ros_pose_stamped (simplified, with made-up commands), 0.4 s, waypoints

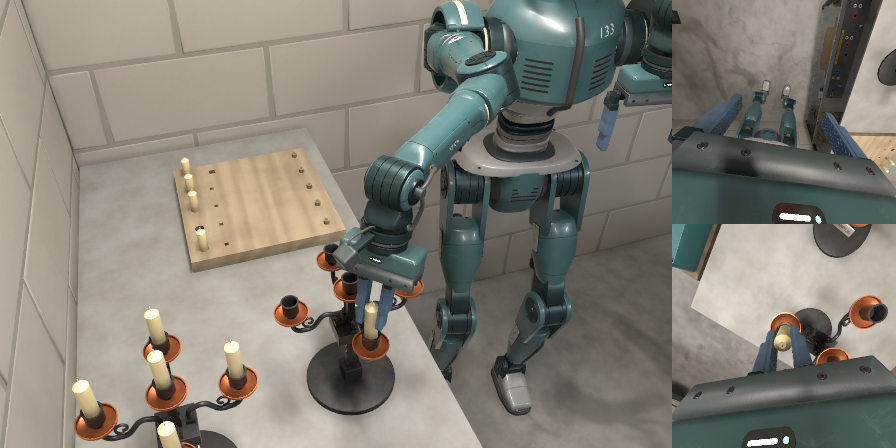R 624 -464 1124, 19 -15 -97, -54 -84 2, 19. L 417 -4 1257, 0 0 -100, 0 -100 0, 110. Base. Camera 1214 -563 1780, -77 7 -63, 10 99 -2
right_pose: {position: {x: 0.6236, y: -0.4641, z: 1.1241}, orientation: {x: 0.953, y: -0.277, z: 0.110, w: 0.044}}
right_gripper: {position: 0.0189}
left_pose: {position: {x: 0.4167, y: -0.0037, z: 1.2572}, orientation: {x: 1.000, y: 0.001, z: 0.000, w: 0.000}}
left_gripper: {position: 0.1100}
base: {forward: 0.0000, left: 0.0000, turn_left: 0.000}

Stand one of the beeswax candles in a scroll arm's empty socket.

right_pose: {position: {x: 0.6235, y: -0.4643, z: 1.1180}, orientation: {x: 0.953, y: -0.277, z: 0.110, w: 0.044}}
right_gripper: {position: 0.0002}
left_pose: {position: {x: 0.4167, y: -0.0037, z: 1.2573}, orientation: {x: 1.000, y: 0.001, z: 0.000, w: 0.000}}
